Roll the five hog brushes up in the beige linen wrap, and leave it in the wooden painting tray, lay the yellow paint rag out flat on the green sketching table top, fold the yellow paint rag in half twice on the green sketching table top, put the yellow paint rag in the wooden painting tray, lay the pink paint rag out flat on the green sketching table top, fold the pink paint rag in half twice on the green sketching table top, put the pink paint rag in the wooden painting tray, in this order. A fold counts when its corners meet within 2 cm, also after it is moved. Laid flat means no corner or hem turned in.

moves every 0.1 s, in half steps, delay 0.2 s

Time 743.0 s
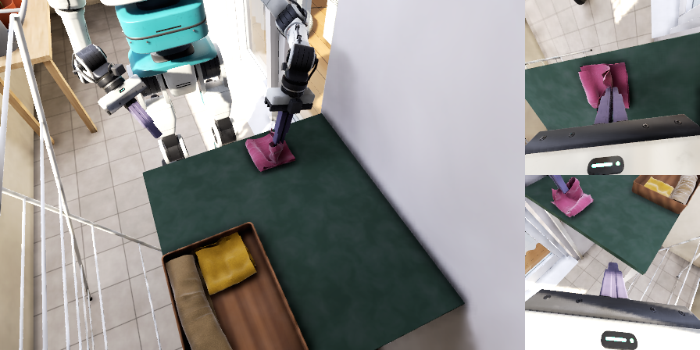C555 R416680416552577463438505422000e343671489 L506687413478596480591527532004e520640500

L463470487
L463468485501500498500
L462468486502500497500
L464470486
L468474488502500497500
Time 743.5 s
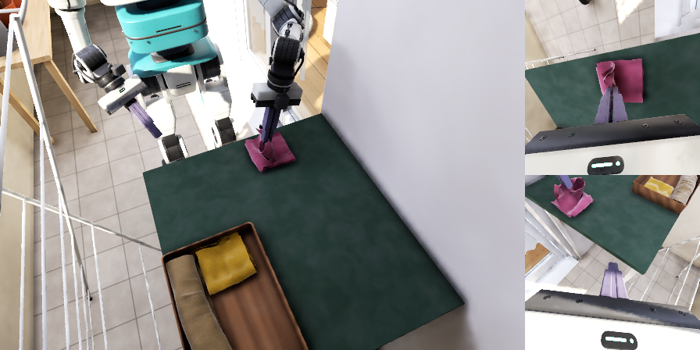C555 R416680416552577463438505422000e343671489 L498680410479596481591526532004e517638494

L474480489
L477486491501500498500
L481490493501500498500
L486494496
L500504500
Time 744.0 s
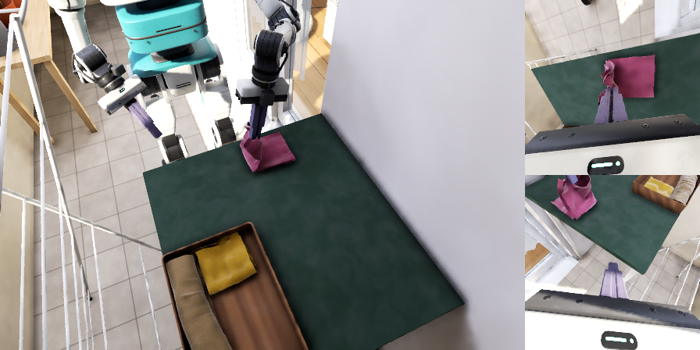C555 R416680416552577463438505422000e343671489 L489673407482597482592523532004e513635488

L510512503498500503500
L518520506497500505500
L521522508
L521522508499500502500
L519520507499500502500
